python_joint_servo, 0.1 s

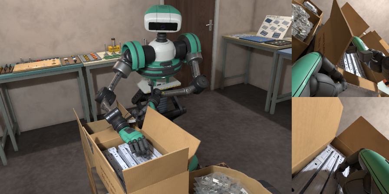R joints 34 46 -4 77 72 -43 -30, 661 -432 876, 44 11 -89, 87 21 45, 0, tips 18 56 117, 21 65 127, 6 44 73, -10 40 66, -22 41 58. L joints 57 -11 -82 81 -18 -47 154, 446 -360 923, 15 -97 -21, -98 -18 11, 0, tips 15 -43 124, 17 -52 126, 7 -45 63, -10 -43 56, -22 -42 51. Torso joints 211. Base. Camera 1391 -742 1483, -83 38 -40, 44 90 -5
right.servo_j([0.591, 0.811, -0.077, 1.341, 1.259, -0.749, -0.523])
right.gripper.move(0.000)
right.move_thumb(0.018, 0.056, 0.117)
right.move_index(0.021, 0.065, 0.127)
right.move_middle(0.006, 0.044, 0.073)
right.move_ring(-0.010, 0.040, 0.066)
right.move_little(-0.022, 0.041, 0.058)
left.servo_j([0.993, -0.189, -1.424, 1.416, -0.311, -0.823, 2.686])
left.gripper.move(0.000)
left.move_thumb(0.015, -0.043, 0.124)
left.move_index(0.017, -0.052, 0.126)
left.move_middle(0.007, -0.045, 0.063)
left.move_ring(-0.010, -0.043, 0.056)
left.move_little(-0.022, -0.042, 0.051)
torso.move(0.211)
base.move(0.000, 0.000, 0.000)

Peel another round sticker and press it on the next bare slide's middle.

right.servo_j([0.596, 0.808, -0.083, 1.333, 1.257, -0.752, -0.526])
right.move_thumb(0.018, 0.055, 0.118)
right.move_index(0.021, 0.063, 0.126)
right.move_ring(-0.010, 0.040, 0.065)
right.move_little(-0.021, 0.041, 0.058)
left.servo_j([0.994, -0.190, -1.423, 1.413, -0.310, -0.821, 2.686])
left.move_thumb(0.019, -0.068, 0.112)
left.move_index(0.022, -0.025, 0.112)
left.move_ring(-0.011, -0.042, 0.056)
left.move_little(-0.021, -0.042, 0.051)
